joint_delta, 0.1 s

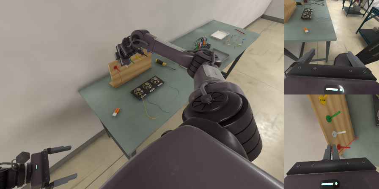R joints 48 64 -43 80 -49 -29 14, 663 -482 234, 66 -16 -73, -66 34 -67, 5. L joints 74 47 -102 97 -38 35 -143, 406 30 144, -29 -78 -56, -95 31 5, 110. Torso joints 825. Camera 107 -60 712, 42 -49 -76, -75 -66 0

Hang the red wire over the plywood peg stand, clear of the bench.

R467499487490557512479496 L500499500498500501500500
